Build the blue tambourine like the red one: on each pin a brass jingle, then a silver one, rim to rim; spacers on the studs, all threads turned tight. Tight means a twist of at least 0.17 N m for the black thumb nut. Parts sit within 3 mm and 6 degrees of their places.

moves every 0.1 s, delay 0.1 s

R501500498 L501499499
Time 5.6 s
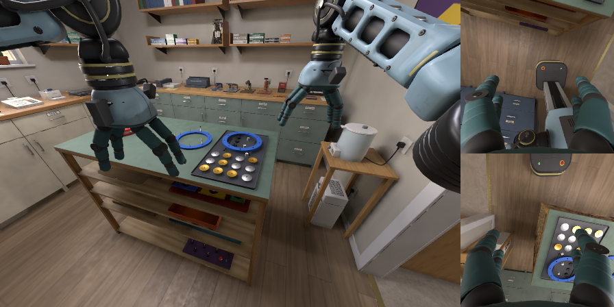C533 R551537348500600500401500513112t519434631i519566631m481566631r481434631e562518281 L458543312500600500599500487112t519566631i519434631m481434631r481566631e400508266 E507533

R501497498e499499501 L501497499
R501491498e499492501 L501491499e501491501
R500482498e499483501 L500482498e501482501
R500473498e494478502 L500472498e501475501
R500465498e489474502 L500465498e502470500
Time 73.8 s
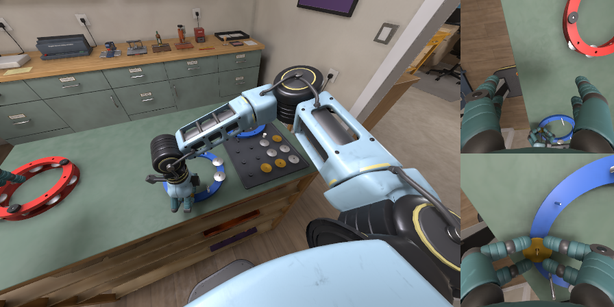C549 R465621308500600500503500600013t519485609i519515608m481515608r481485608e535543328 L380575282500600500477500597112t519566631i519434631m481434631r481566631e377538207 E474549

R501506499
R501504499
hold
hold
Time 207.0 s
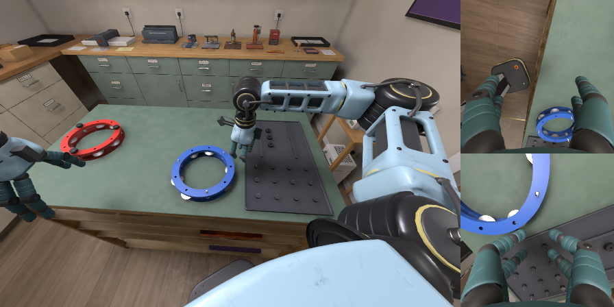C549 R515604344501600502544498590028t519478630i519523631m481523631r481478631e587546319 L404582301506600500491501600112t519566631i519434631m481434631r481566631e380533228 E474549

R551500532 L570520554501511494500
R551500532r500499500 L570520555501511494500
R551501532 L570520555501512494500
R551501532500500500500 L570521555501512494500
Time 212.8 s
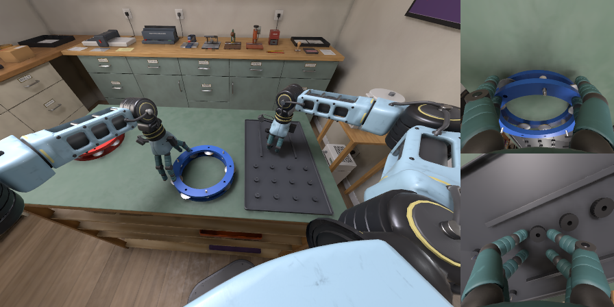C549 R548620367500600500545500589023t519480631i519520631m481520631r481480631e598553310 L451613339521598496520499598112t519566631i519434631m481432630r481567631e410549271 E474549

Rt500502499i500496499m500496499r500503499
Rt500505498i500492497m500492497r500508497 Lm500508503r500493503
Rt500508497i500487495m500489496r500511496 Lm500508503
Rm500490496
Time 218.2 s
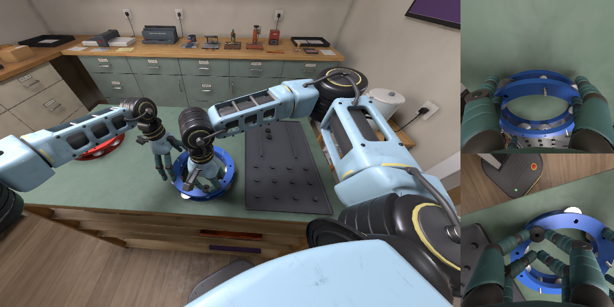C549 R482608314500600501406500533018t519483631i519517631m481507627r481492627e556544330 L451613339521598496520500598112t519566631i519434631m481433631r481567631e410549271 E474549

R500508500
R500506500500499500500
hold
Lr500483504
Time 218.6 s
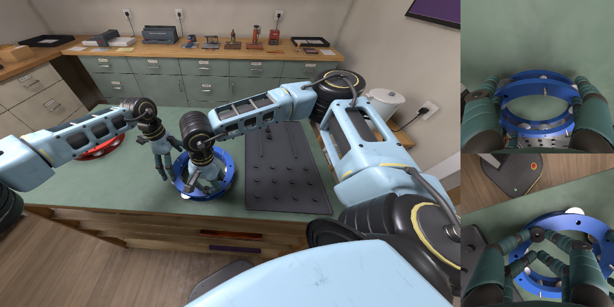C549 R482610314500600501405500533018t519483630i519517631m481507627r481492627e556545330 L451613339521598496520500598112t519566631i519434631m481433631r481566631e410549271 E474549

R500501500
Lm500519505
hold
Rt500509497i500484494m500496498r500504498
R500501500500502500500t500511496i500481492m500493497r500507497 Lr500482505
R501501500500507500500t500512496e501498500
R503501498500526500500m500493497r500507497
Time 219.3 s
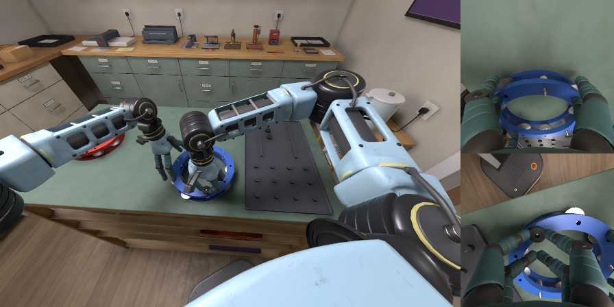C549 R482610314500600500406500534017t519483630i519517631m481506627r481493627e556545330 L451613339521598496520500598112t519566631i519434631m481433631r481567631e410549271 E474549

R506501496500547500500i500481492
R508501493500564500500e505496499
R508501491500571500500e505495499 Lm500520505
R506501489500574500500e502495499
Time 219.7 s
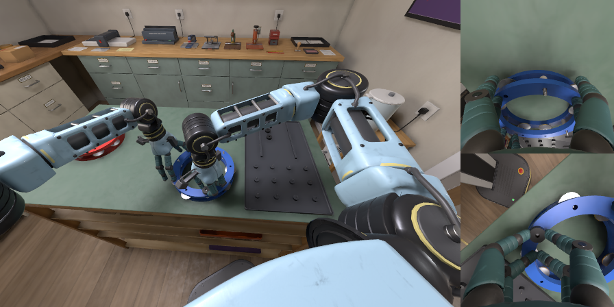C549 R484610312500600501439499579017t518484630i519517631m481505627r481493627e557544330 L451613339521598496521500598112t519566631i519434631m481433631r481567631e410549271 E474549

R504501488500575500500e501496500
R502501488500576500500e497497500 Lr500481506
R499501488499576500500e495497500
R497501488499576500500
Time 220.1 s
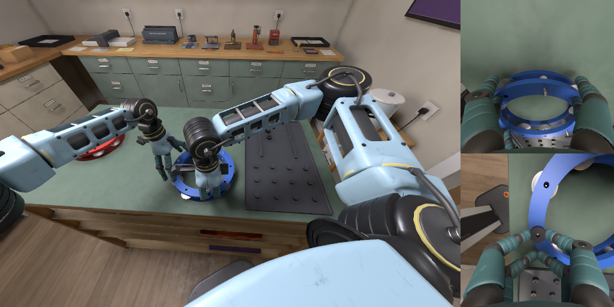C549 R485610309500600501505499600017t518484630i519518631m481505627r481493627e557543330 L451613339521598496521500598112t519566631i519434631m481433631r481567631e410549271 E474549

R495501488500576500500 Lm500520506
R493501490500576500500
R491501491500576500500
R489501493500576500500e485495500 Lm500521506
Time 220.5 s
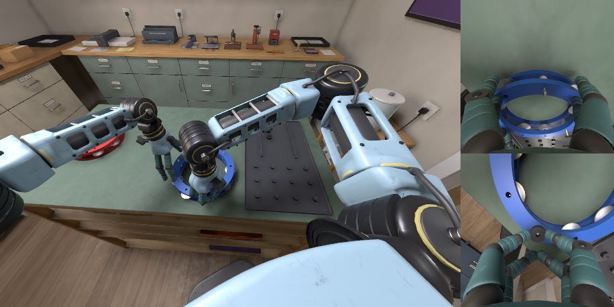C549 R483610306500600501577500564017t519484630i519518631m481505627r481493627e555542330 L451613339521598496520500598112t519566631i519434631m481433631r481566631e410549271 E474549

R488501496500576500500
R488501498500576501500
R488501500500576501500 Lr500481505
R489501503500576501500
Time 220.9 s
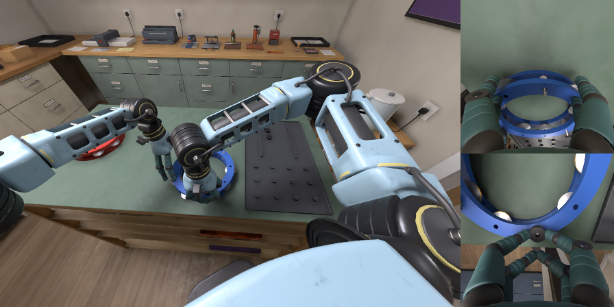C549 R480610305500600501599500488017t519484630i519517631m481505627r481493627e551541330 L451613339521598496521500598112t519566631i519434631m481433631r481566631e410549271 E474549

R489501505499576500500e491496499 Lm500522506
R491501507499576500500
R492501508500577500500
R494501510500577501500
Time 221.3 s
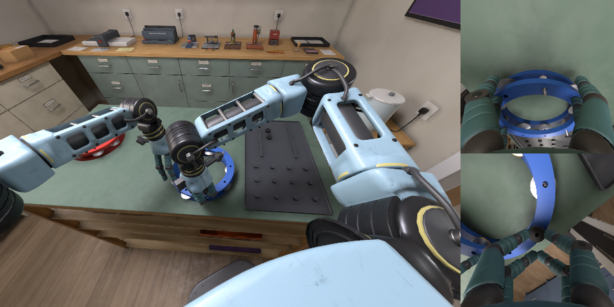C549 R477610307500600500560500420017t519483631i519517631m481505627r481493627e548540329 L451613339521598496521499598112t519566631i519434631m481433631r481566631e410549271 E474549

R496501511500577501500
R499501511500576501500
R501501511500576500500e503494499 Lm500523506
R504501510500576500500
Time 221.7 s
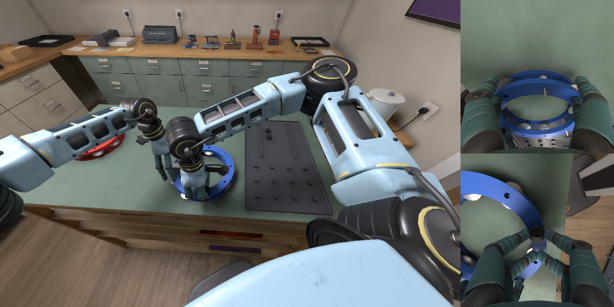C549 R476610310500600501482501402017t519483631i519516631m481505627r481493627e547539329 L451613339521598496521500598112t519566631i519434631m481433631r481566631e410549271 E474549

R505501509500573500500
R504501507500554501500
hold
hold
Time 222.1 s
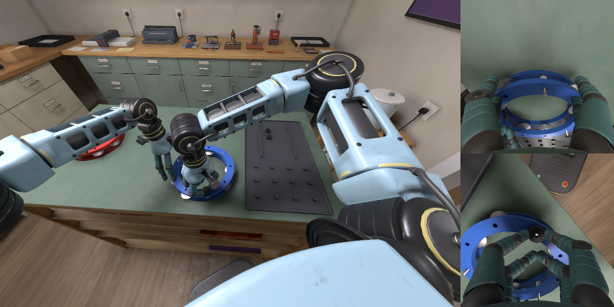C549 R477610313500600500420500440017t518483631i519516631m481505627r481493627e550537329 L451613339521598496521500598112t519566631i519434631m481433631r481566631e410549271 E474549

Lm500523506
hold
R499501500500501500500 Lm500524506
hold
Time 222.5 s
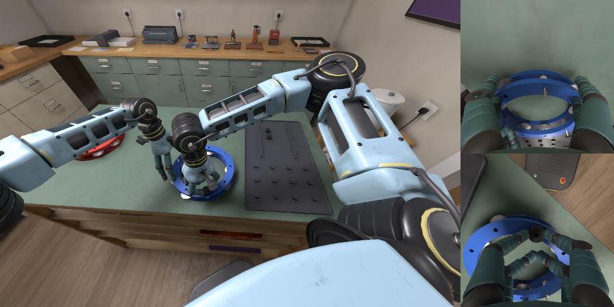C549 R477610313500600500418500443017t518483631i519516631m481505627r481493627e550537329 L451613339521598496521500598112t519566631i519434631m481433631r481566631e410549271 E474549

hold
hold
R499501500500499500500t500509497i500486495m500495498r500505498
R499501500500498500500t500503499i500495498m500498499r500502499
R499501500500497500500t500499500i500501500m500501500r500499500
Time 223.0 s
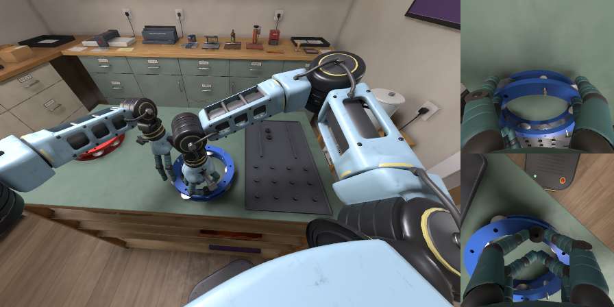C549 R478610313500600500418500443018t518482631i519516631m481506627r481493627e550537329 L451613339521598496521500598112t519566631i519434631m481434631r481566631e410549271 E474549

R498501499500492500500t500497500i500503500m500503500r500497500
R496501497500472500500t500496500i500505500m500505500r500496500
R494501494500450500500i500504500m500504500r500496500
R494500491500432500500i500502500 Lm500524506
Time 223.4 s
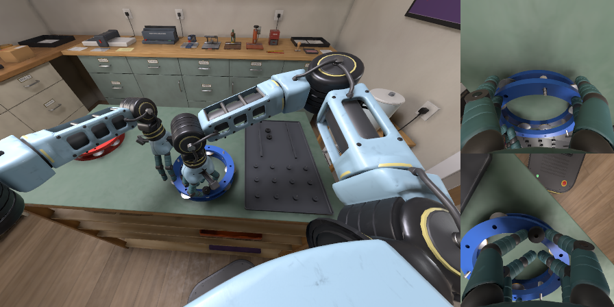C549 R477611313500600500433500426026t518478631i519521631m481510627r481490627e549538329 L451613339521598496521500598112t519566631i519434631m481434631r481566631e410549271 E474549

R495500489500423500500m500508502r500493502e494504501
R497500488500420500500m500509503r500492503e496503501
R500501488500419500500i500501500m500509503r500492503e496502500
R503501488500419500500m500506502r500494502 Lr500480504
